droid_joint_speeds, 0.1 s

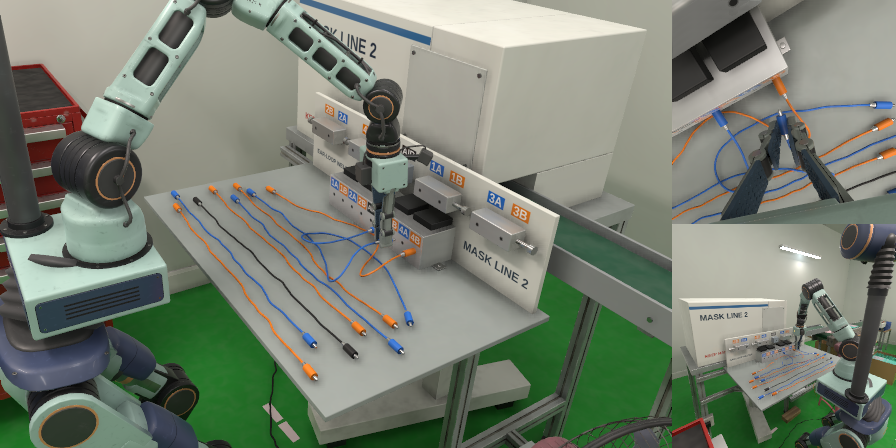R joints -19 38 -46 102 36 50 -31, 531 -130 82, 9 -2 -100, -20 -98 0, 12. Torso joints 295. Base. Camera -151 -991 696, 48 73 -48, 85 -53 5

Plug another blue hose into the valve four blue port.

[0.05, 0.16, 0.25, -0.13, -0.02, -0.11, -0.40, 1.00, 0.000, 0.000, 0.000, 0.00]
